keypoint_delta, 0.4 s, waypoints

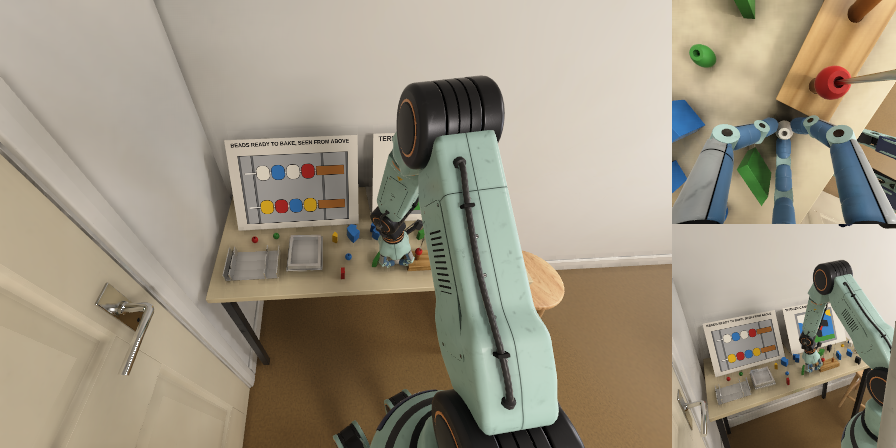R 189 742 498, 23 97 12, 3 12 -99, 16, tips 0 -16 146, 15 9 146, -13 7 145. Base. Camera 1519, 0 75 66, 100 0 0

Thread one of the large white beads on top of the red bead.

R498445494500499496502497526t500507497i489494495m509496496 B500500500
